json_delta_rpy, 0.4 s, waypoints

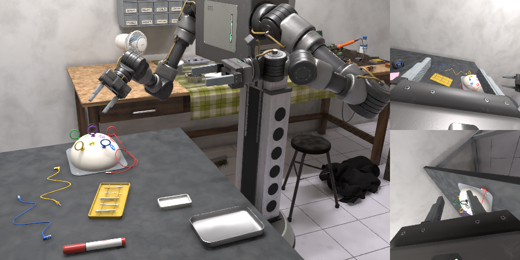R 601 -66 916, 77 22 -60, -64 27 -72, 54. L 464 403 1113, 97 -24 -7, -25 -97 -2, 110. Camera 1046 1307 1408, -49 -78 -39, -85 52 1

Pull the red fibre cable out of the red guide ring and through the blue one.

{"right": {"position": {"x": -42.2, "y": 83.7, "z": -13.4}, "rotation": {"roll": 3.9, "pitch": 3.8, "yaw": -13.1}, "grip": 0.34}, "left": {"position": {"x": 0.3, "y": -0.2, "z": -0.1}}}
